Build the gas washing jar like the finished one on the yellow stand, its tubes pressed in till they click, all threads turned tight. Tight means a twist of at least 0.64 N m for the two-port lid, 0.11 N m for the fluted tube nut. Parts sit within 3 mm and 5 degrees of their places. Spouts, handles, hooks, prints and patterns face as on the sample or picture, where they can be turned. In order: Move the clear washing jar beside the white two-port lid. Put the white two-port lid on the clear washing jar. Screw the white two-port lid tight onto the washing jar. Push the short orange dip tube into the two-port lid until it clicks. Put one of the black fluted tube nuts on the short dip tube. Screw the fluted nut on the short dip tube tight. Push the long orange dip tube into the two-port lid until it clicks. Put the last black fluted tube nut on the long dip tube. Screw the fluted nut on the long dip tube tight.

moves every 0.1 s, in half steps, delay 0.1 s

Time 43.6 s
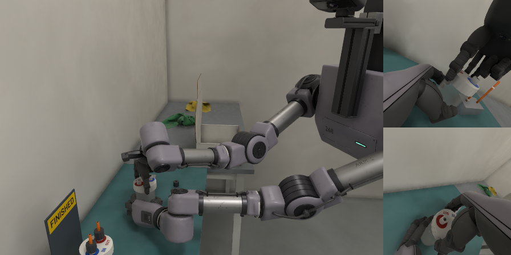C520 R461620449500600499453501588075t514505624i525595627m505594626r488542556l472540551e545590454 L463634448495530595600504504056t515483624i524412627m505412625r486413622l465418611e570604405

R502502502500398500500i500499500 Li500523499r500510499
R502500502500392500500i500497500 Li500523499r500510499
R502500500500394502500 Li500523499r500510499
R502500500500396502500i500498500 Li500523499r500510499
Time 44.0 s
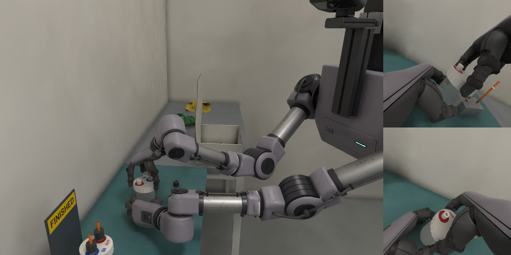C520 R461620449501600500405501531077t514502624i525593627m505596626r488542556l472540551e555605457 L463634448494530595600504504056t515483624i524412627m505412625r486413622l465418611e570604405

R502500500500394500500t499502500i500498500 Li500523499r500510499
R502500502500392500500t499503500i500497500 Li500523499r500510500
R500500502498394500500 Li500523499r500510500
R500500500498394498500t499504501i500498500 Li500523499r500510500
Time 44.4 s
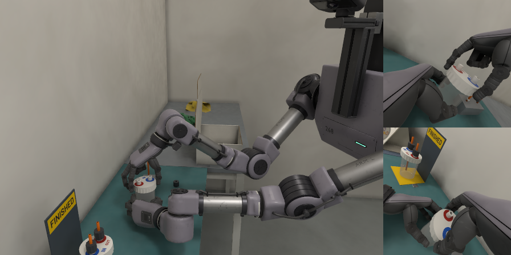C520 R461620449500600501410501456076t514502624i524590627m505596626r488542556l472540551e553611467 L463634448494530595600504505056t515483624i524412627m505412625r486414622l465418611e570604405

R500498500500392498500t499504500i500498499 Li500523499r500510499
R502498502500392498500t498505500i500497499 Li500523499r500510499
R502498500498394498500t498506500 Li500523499r500510499
R500498500498396498500 Li500523499r500510499
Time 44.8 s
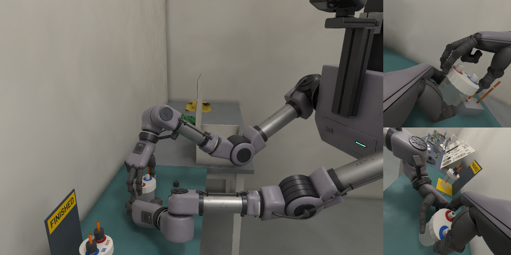C520 R462620449500600502467502406074t515502624i524587626m505596626r488542556l472540551e542604479 L463634448494530595600504505056t515483624i524411627m505412625r486414622l465417611e570604405

R500498500498408498500t498506500 Li501523499r500510499
R502498500498448498500 Li501523499r500510499l499497499
R504498498498482498500 Li501523499r500510500
Ri500498501 Li501523499r500510500
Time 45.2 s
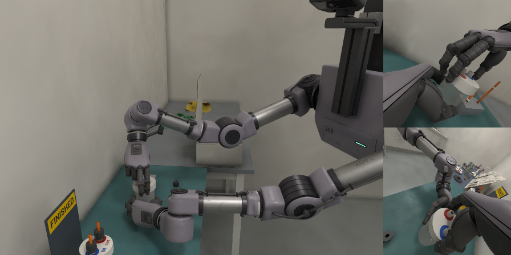C520 R461620449499600501519501402073t513503624i524588626m505596626r488542556l472540551e532587481 L463634448494530595600504505056t515483624i524412627m505412625r486414622l465418611e570604405

Li501523499r500510499
Rt500506501i500497501 Li501523499r500510499
Rt502503501i501507499m500499500r500498510l501497509 Li501523499r500510499
R504498500t502501500i501508498m500495499 Li501523499r500510499
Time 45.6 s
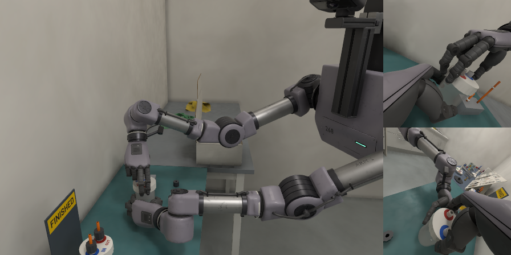C520 R461620449499600501519501402073t513504624i524589627m505596626r488542556l472540551e532587481 L463634448494530595600504505056t515483624i524412627m505412625r486414622l465418611e570604405

R506498500500502496500t502499500m500495500 Li501523499r500510499
Rt501499500i500503499m500495500 Li501523499r500510499
R504500500500502498500m500495500 Li501523499r500510500
R502500500500504498500m500495500 Li501523499r500510500
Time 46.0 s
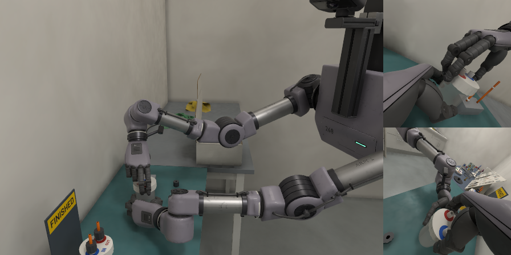C520 R462620449500600500518500402076t515502624i525596625m505590625r489540566l473537559e532587481 L463634448494530595600504505056t515483624i524412627m505412625r486414621l465418611e570604405

R502500500500510498500t501500500m500495500 Li501523499r500510500
R502500500500544500500t500504501i500497501m500498500 Li501523499r500510499
R502502500500580500500t500517500i499491501m500494499r500500498l500501498 Li501523499r500510499
R504504500500600500500t501528498i499486501m500489498r500500497l500500497 Li501523499r500510499
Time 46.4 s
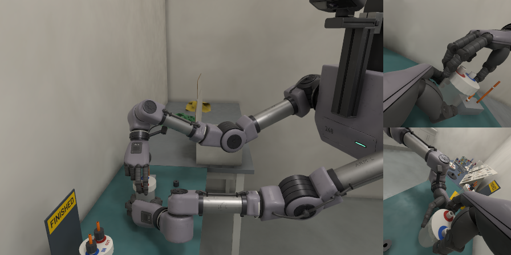C520 R462619449501600500496500400074t515502625i525595626m505587625r489540566l473537559e534592481 L463634448495530595600504504056t515483624i524412627m505412625r486414622l465418611e570604405

R502502498500606500500t501530497i499487500m500485497 Li501523499r500510499
R502502498500608500500t502529497i499489500m500482497r500500497l500500498 Li501523499r500510499
R502502498500608500500m500481497r500500497l500500498 Li501523499r500510499
R500502498500606500500l500500498 Li501523499r500510499
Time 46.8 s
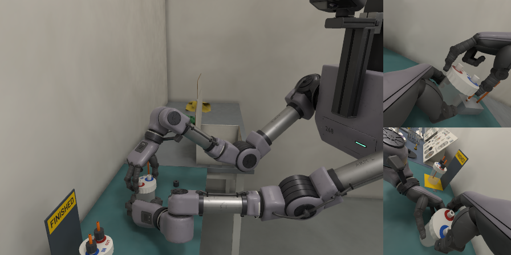C520 R462620449501600499427500432067t514506625i524588626m505588625r489540562l473538556e546608477 L463634448495530595600504504056t515483624i524412627m505412625r486414622l465418611e570604405

R500502498502608500500r500500497l500500498 Li501523499r500510499
R502502498502608500500 Li501523499r500510500
R502502498502608498500m500482497r500501497l500501498 Li501523499r500510500
R502502498502608498500 Li501523499r500510500
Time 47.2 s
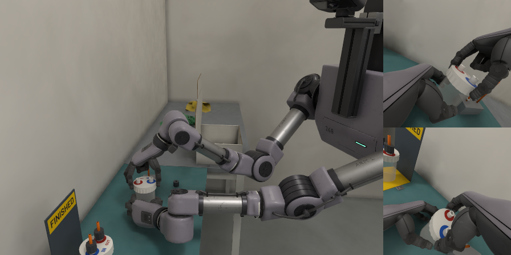C520 R462620449500600498400500503067t514506625i524587626m505588625r489540558l473538554e555611463 L463634448495530595600504504056t515483624i524412627m505412625r486414622l464417611e569604405

R502502498504606498500 Li501523499r499510499
R502504498504606498500t504529497r500501499l500501498 Li501523499r499510499
R502504498502606498500 Li501523499r499510499
R502502498500600498500 Li501523499r499510499
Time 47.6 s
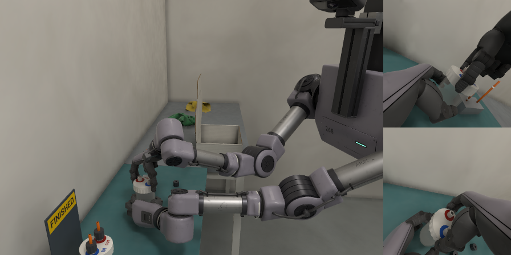C520 R461620449499600499431500572067t514506625i524588626m505588625r488542557l473539552e554603455 L463634448495530595600504504056t515483624i524412627m505412625r486414622l464417611e570604405

R502504496500594498500 Li501523499r499510499
R504502498500572498500 Li501523499r499510499
R504502500500536496500 Li501523499r499510500
Li501523499r499510500
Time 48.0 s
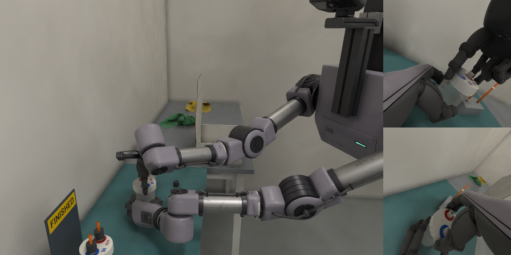C520 R461620449498600500483500599067t515506625i524588626m505588625r488542556l472539551e542583453 L463634448495530595600504504056t515483624i524412627m505412625r486414622l464417611e570604405

Li501523499r499510500
Li501523499r499510499
Rt501514499i500495500m500490499 Li501523499r499510499
R504500498500498500500t499500500i500499500m500499500 Li501523499r499510499
R504498498500496500500t500499500i500501500m500501500 Li501523499r499510499
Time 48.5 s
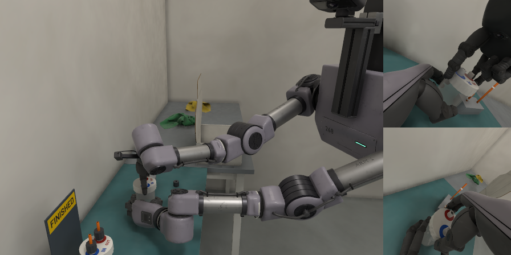C520 R461620449499600500483500599068t515505625i524588626m505588625r488542556l472539551e542582453 L463634448495530595600504504056t515483624i524412627m505412625r486414622l464417611e570604405

R502498500500496500500 Li501523499r499510499
R500500500500476500500t500499500i500501500m500501500 Li501523499r499510499
R500500498500442500500 Li501523499r499510500
R504502498500416498500t500496500i500504500m500504500 Li501523499r499510500
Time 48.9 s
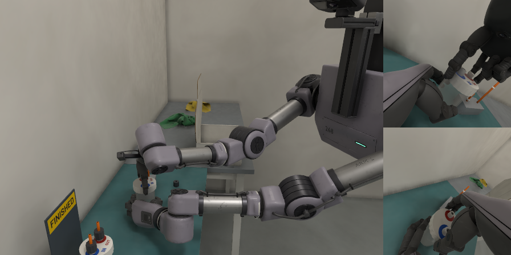C520 R461620449499600500463500593072t515503625i525591626m505591625r488542556l472539551e546590453 L463634448494530595600504504056t515483624i524412627m505412625r486414621l464416611e570604405

R504502502500404500500 Li501523499r499510500l500498499
R502502502500404500500 Li502523499r499510499
R502500502500404500500m500502500r500499504l500499503 Li502523499r499510499
R502500502500402500500t500499500r500499505l500499504 Li502523499r499510499
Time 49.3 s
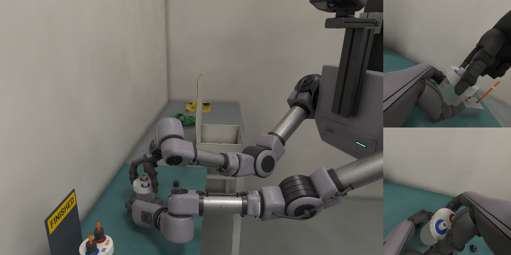C520 R462620448500600499416501555079t515500625i525594626m505594625r488542556l472539551e554603455 L463634448494530595600504504056t515483624i524412627m505412625r486414622l465418611e570604405

R502500502500402502500r500498506l500498505 Li502523499r499510499
R502500500500402502500t500499500i500501500r500499505l500499505 Li502523499r499510500
R502500500500404500500r500500504l500500504 Li502523499r499510500
R502502502500402498500r500500503 Li502523499r499510500
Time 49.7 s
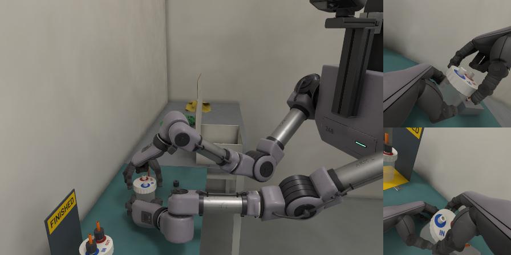C520 R462620449500600499401500487081t515499625i525595626m505595625r489540564l473537557e556610462 L463634448495530595600504504056t515483624i524412627m505412625r486414622l465418611e570604405

R502500502500402500500i500500499 Li502523499r499510499
R502500502500404500500l500500501 Li502523499r499510499
R502500500500404498500 Li502523499r499510499
R500500502498420498500 Li502523499r499510499
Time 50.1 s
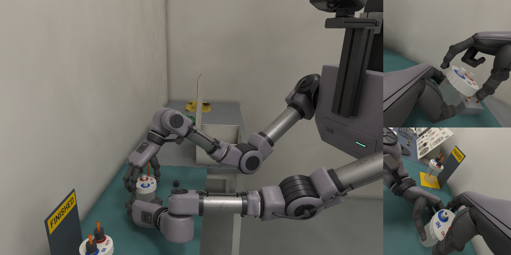C520 R462620449500600500434500425081t515498625i525595625m505595625r489540566l473538559e548610475 L463634448494530595600504504056t515483624i524412627m505412625r486414622l465418611e570604405

R502500502498458498500 Li502523499r499510499
Li502522499r499510500
Li502522499r499510500
Li502523499r499510500
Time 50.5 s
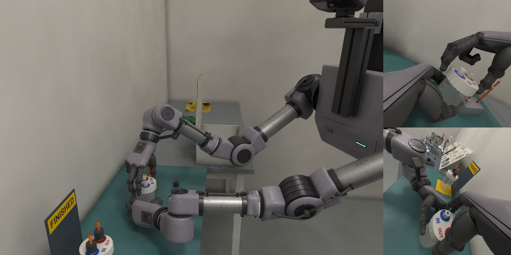C520 R462620449500600500457500410081t515498625i525595625m505595625r489540566l473538560e542605480 L463634448495530595600504504056t515483624i524412627m505412625r486414622l465418611e570604405

R500500502 Li502523499r499510499
Ri500497500m500498500 Li502522499r499510499
Rt500504500i499494500m500495500 Li502522499r499510499
R502504500i499493500m500495500 Li502522499r499510499
R502504500502502500500i499494500m500495500 Li502522499r499510499
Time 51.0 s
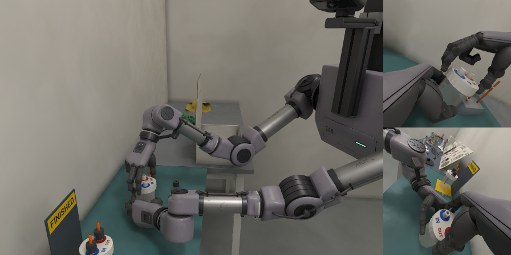C520 R462620449501600500457500410078t515499625i525592625m505593625r489540566l473538560e542605480 L463634448495530595600504504056t515483624i524412627m505412625r486414622l465418611e570604405

Rt500499500i499494500m500495500 Li502522499r499510500
R502500500500502500500i500499500m500495500 Li502522499r499510500
R502500502500508500500m500495500 Li502522499r499510500
R502502502500540500500i500499500m500499500 Li502522499r499510499
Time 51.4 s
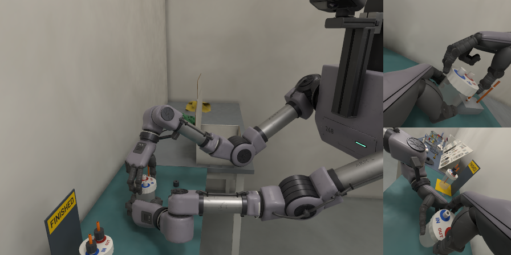C520 R462620449501600500456500410072t514500625i524586625m505587625r489540566l473538560e542605480 L463634448495530595600504504056t515483624i524412627m505412625r486414622l465418611e570604405

R502504500500574500500t501511501i499493501m500495500r500500499l500500499 Li502522499r499510499
R502504500500592500500t501522500i499488500m500490499r500500497l500500497 Li502522499r499510499
R500502502500596500500t502530498i499484499m500485497 Li502522499r499510499
R502502502502598500500r500500497l500500498 Li502522499r499510500
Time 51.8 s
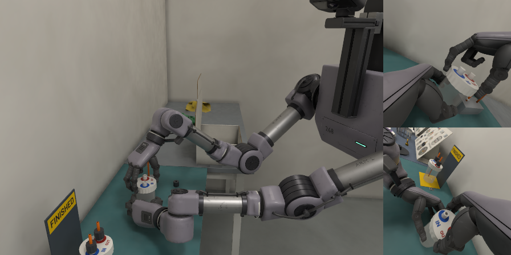C520 R462620449501600499421500439068t515503625i524585626m505587625r489540565l473538558e549610473 L463634448495530595600504504056t515483624i524412627m505412625r486414622l465417611e569604405

R502502502502600500500i499484498m500484497r500500497l500500498 Li502522499r499510500
R502502500502600500500l500500498 Li502522499r499510500
R502502502502596500500r500500497l500500498 Li502522499r499510499
R502504500502596498500l500501498 Li502522499r499510499
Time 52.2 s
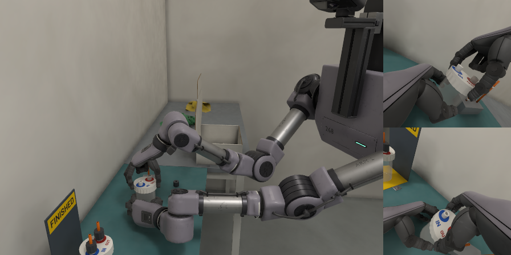C520 R461620449500600499400500506066t514504625i524585625m505587625r489540561l473538555e556610461 L463634448495530595600504504056t515483624i524412627m505412625r486414622l464417611e570604405

R504504500502598498500r500501497l500501498 Li502522499r499510499
R504504500502596498500 Li502522499r499510499
R504504500500596498500r500501498l500501498 Li502522499r499510500
R504504500500592498500 Li502522499r499510500
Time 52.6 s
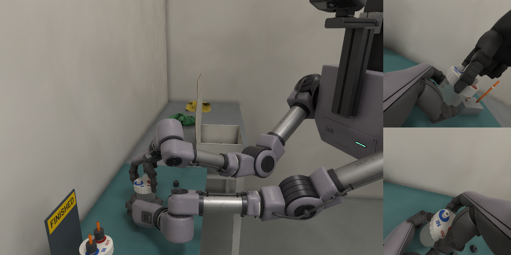C520 R461620449499600499428500570066t514504625i524585625m505587625r488541558l473539553e553601455 L463634448495530595600505504056t515483624i524412627m505412625r486414622l464417611e570604405

R504504498500590498500 Li502522499r499510500
R504504500500566498500r500502499l500501499 Li502522499r499509499
R506502500 Li502522499r498509499
R506502500498508496500 Li502522499r498509499
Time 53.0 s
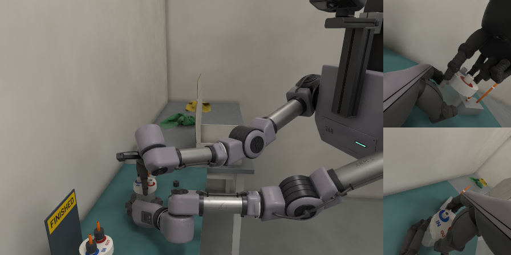C520 R461620449498600501480499598066t514504625i524585625m505587625r488542556l472540551e543583453 L463634448495530595600504504056t515483624i524412627m505412625r486414622l464417611e570604405

Li503522499r499509499
Li503522499r498510499
R502502500500500500500 Li503522499r498510500
Li503522499r498510500l500498499
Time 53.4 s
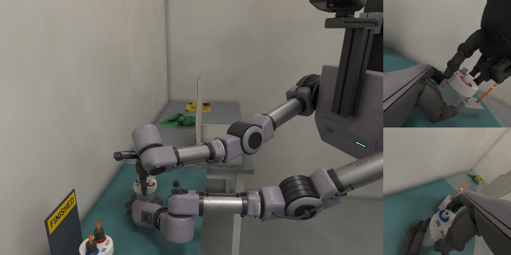C520 R461620449499600500484500599066t515504625i524585625m505587625r488543556l472540551e542581454 L463634448495530595600505504056t515483624i524412627m505412625r486414621l464417611e570604405

Li503522499r498510500
Li503522499r498510499
Li503522499r498509499
R502500500500500500500 Li503522499r498509499
Li503522499r498510499
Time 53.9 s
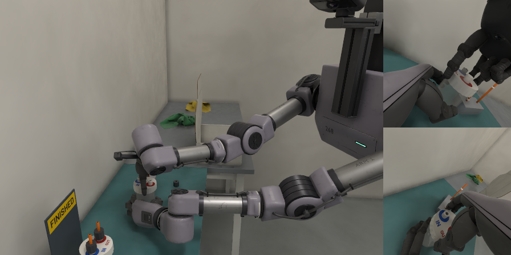C520 R461620450498600500484500599066t514504625i524585625m505586625r488543556l472540551e542582454 L463634448495530595600504504056t515483624i524412627m505412625r486414622l465418611e570604405

Li503522499r498510500
Li503522499r498510500
Rt501518500i499490500m500490499 Li503522499r498510500
R504502498500498498500t500504500i500498500m500498500 Li503522499r498509499
R506502498500496496500t500499500i500501500m500501500 Li503522499r498509499
R506502498500496498500 Li503522499r498509499
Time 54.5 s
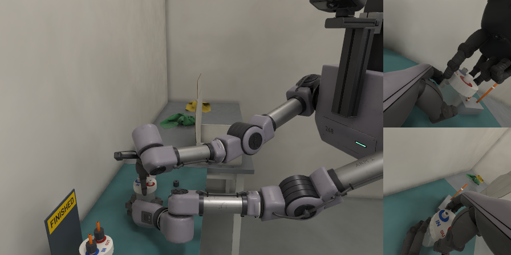C520 R461620449499600500483500599068t515503625i524586625m505588625r488543556l472540551e542582454 L463634448495530595600504504056t515483624i524412627m505412625r486414622l465418611e570604405

R504502498500484500500t499499500 Li503522499r498510500
R502502496498452500500t499499500i500499500m500500499 Li503522499r498510500
R502502498500422498500t500497500i500502500m500503500 Li503522499r498510500
R504502500500404500500t500495500i501506500m500507500r500498504l500499503 Li503522499r498509499
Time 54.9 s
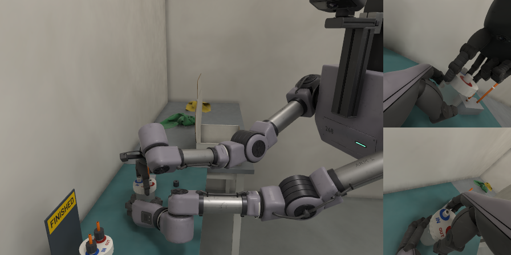C520 R461620449500600499460501592072t514502625i524589625m505590625r488543556l472540551e545589454 L463634448494530595600504505056t515483624i524412627m505412625r486414622l465418611e570604405

R502500500500396500500i501508500m500507500r500499505l500499504 Lt503446475i503522499r498509499
R502500500500388500500i501506500m500504500r500499505l500499504 Li503522499r498509499
R502500502500388502500t501501500i500501500m500501500r500499505l500499504 Li503522499r498510500
R502502502500390502500m500499500r500499505l500499504 Li503522499r498510500
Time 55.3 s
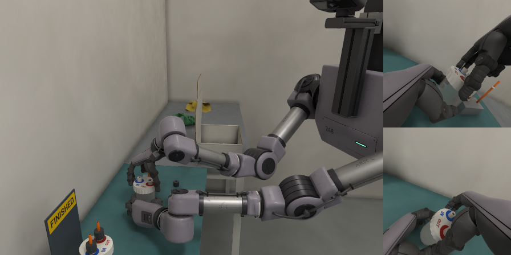C520 R462620449501600499407501537084t514497625i525597625m505596625r488542561l473539555e555605456 L463634448494530595600504504056t515483624i524412627m505412625r486414621l465418611e570604405

R502502500500390500500r500499504l500499504 Li503522499r498510500
R502500500500390500500 Li503522499r498510499
R502500502500390500500 Li503522499r498510499
R502500502500388500500 Li503522499m499529492r498509499
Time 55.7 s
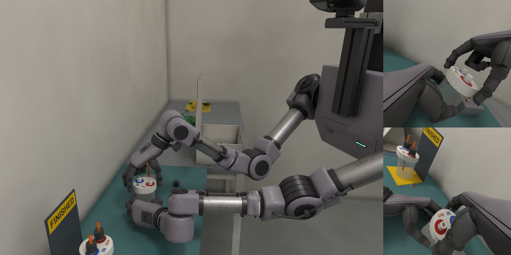C520 R462621449500600500409500459082t515498625i525595625m505596625r489540566l473538559e554611466 L463634448494530595600504504056t515483624i524412627m505412625r486414622l465418611e570604405

R502500502498390498500 Li503522499r498510500
R502500502498426498500 Li503522499r498510500
R502500502498470498500 Li503522499r498510500
Li503522499r498509499
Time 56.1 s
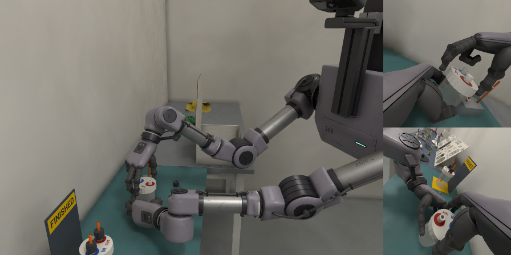C520 R462620449499600500451500413082t515498625i525595625m505596625r489540566l473538560e544606479 L463634448495530595600504504056t515483624i524412627m505412625r486414622l465418611e570604405

Li503522499r498509499
Li503522499r498509499
Li503522499r498510500
Rt500501499i500496500m500497500 Li503522499r498510500
R504502500t500503499i499494500m500495500 Li503522499r498510500
Rt500504500i499494500m500495500 Li503522499r498509499
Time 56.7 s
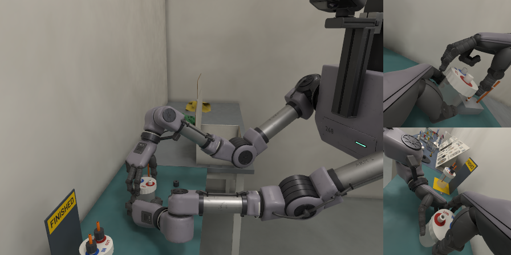C520 R462620449500600500451500413081t515499625i525594625m505595625r489540566l473538560e543606479 L463634448495530595600504504056t515483624i524412627m505412625r486414622l465417611e570604405

R502502500502502500500t500506500i499494500m500495500 Li503522499r498509499l499497499
Rt500506500i499494500m500495500 Li503522499r498509499
R502500498500504500500t500501500i499494500m500495500 Li503522499r498510500
R502500498500520500500t500504500i500498500m500499500 Li503522499r498510500
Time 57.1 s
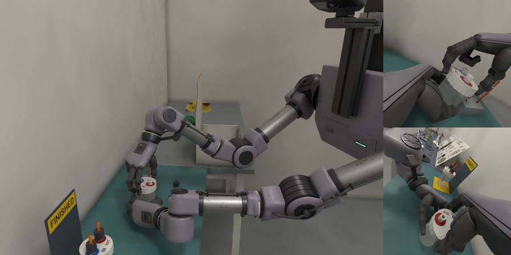C520 R462621449500600501450501413070t515503624i524587625m505589625r489540566l473538560e544606479 L463634448495530595600504504056t515483624i524412627m505412625r486414621l465418611e570604405

R502502500500560500500t501516500i500493500m500494499r500500498l500500498 Li503522499r498510500
R502502500500594500500t502528499i499489500m500489499r500500497 Li503522499r498510500
R502502500500610500500t503532497i499485499m500486498l500500497 Li503522499r498509499
R502502500500612500500r500500497 Li503522499r498509499
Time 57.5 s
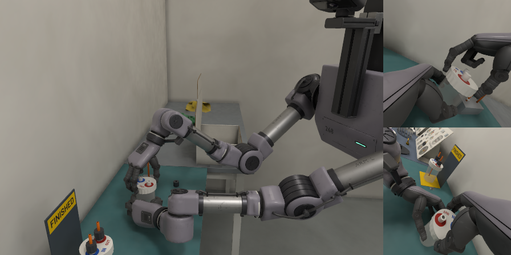C520 R462621449501600500421500439067t514505624i524586625m505588625r489540564l473538558e549610473 L463634448495530595600504504056t515483624i524412627m505412625r486413622l465418611e569604405

R502504500502612500500t503531496i499483499m500484498r500500497l500500498 Li503522499r498509499
R502504500502610500500l500500498 Li503522499r498510500
R502504500502610500500r500500497l500500498 Li503522499r498510500
R502504500502614498500 Li503522499r498510500
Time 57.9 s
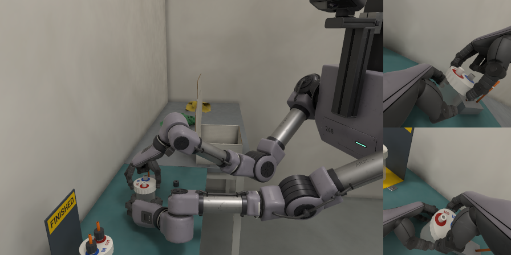C520 R462621449500600499401500515066t514506624i524587625m505588625r489540560l473538555e556609460 L463634448495530595600504504056t515483624i524412627m505412625r486414621l465418611e569604405

R502504500502614498500r500501497l500501498 Li503522499m499529493r498509500
R504504500502606498500 Li503522499m499529493r498509499
R504504500500602498500 Li503522499m499529493r498509499
R504504500500590498500t504530496r500501499l500501498 Li503522499r498509499
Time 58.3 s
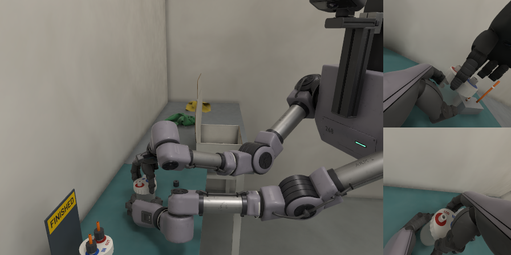C520 R461621449500600499442500582066t514506624i524587625m505588625r488541557l473539553e550597454 L463634448495530595600504504056t515483624i524412627m505412625r486414622l465418611e570604405

R506504500500562498500 Li503522499r498509500
R506504500500528498500 Li503522499m499529493r498509500
R506504500500506498500 Li503522499m499529493r498509500
Li503522499r498509500
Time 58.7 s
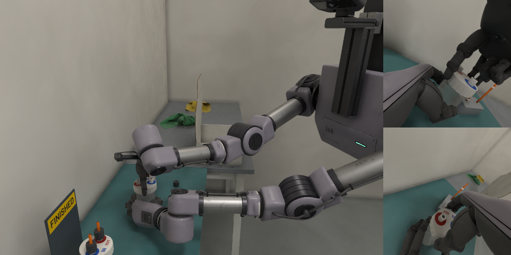C520 R461621449499600500483500599066t516506625i524587625m505588625r488542556l472540551e542582454 L463634448495530595600504504056t515483624i524412627m505412625r486414622l465418611e570604405

Rt502525497i499485499m500486498r500501499 Li503522499r497509500
R504502500t500511500i499494500m500494500r500501500 Li503522499r497509499
R504502500500498498500t499500500i500501500m500500501r500499500 Li503522499m499529493r497509499
R504502498500496498500t500499500m500501500r500499501 Li503522499m499529493r497509499
R504502498500492498500 Li503522499m499529493r497509500
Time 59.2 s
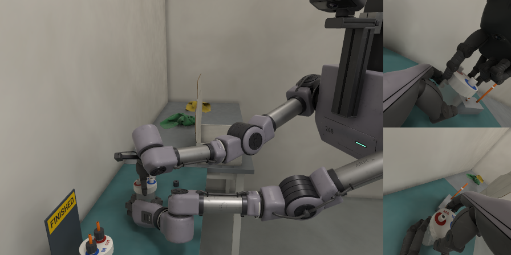C520 R462621449500600500482500598069t516505624i524589625m505590626r488542556l472540551e542582454 L463634448495530595600504504056t515483624i524412627m505412625r486414621l464417611e570604405

R502502498498466500500t500499500i500500501m500500499 Li503522499m499529493r497510500
R502502498498432500500t500498500i500501500m500502500 Li503522499m499529493r497509500
R504502500500412500500t500494500i500505500m500505500r500500502l500499502 Li503522499m499529493r497509500
R504502500502404500500t499494500i501506500m500507500r500499505l500499504 Li503522499m499529493r497509500
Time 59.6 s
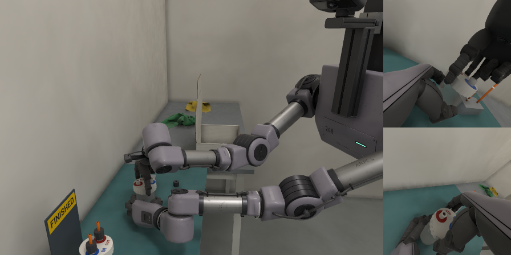C520 R462621449500600499451501587074t516503624i525592625m505592625r488542557l472540551e547592454 L463634448494530595600504505056t515483624i524412627m505412625r486414622l464417611e570604405

R502502502502400500500t499496500i500504500m500504500r500499505l501498505 Li503522499r497509500
R502500502500398500500m500501500r500499505l500499505 Li503522499m499529493r497509499
R502500502500398500500i500499500m500498500r500499504l500499504 Li503522499r497509499
R502500500500398502500i500499500r500499504 Li503522499m499529493r497509499
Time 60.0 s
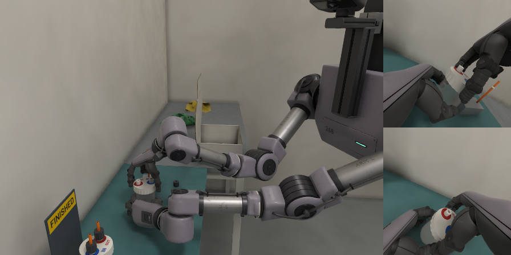C520 R462621449501600499405501532084t515498624i525596626m505597625r489540563l473538557e556606457 L463634448494530595600504504056t515483624i524412627m505412625r486414621l464417611e570604405

R502500500500398502500t500501500 Li503522499m499529493r497510500
R502500500500400500500r500500501l500500501 Li503522499m499529493r497510500
R502500502500400498500 Li503522499m499529493r497510500
R502500502500398498500 Li503522499m499529493r497509500
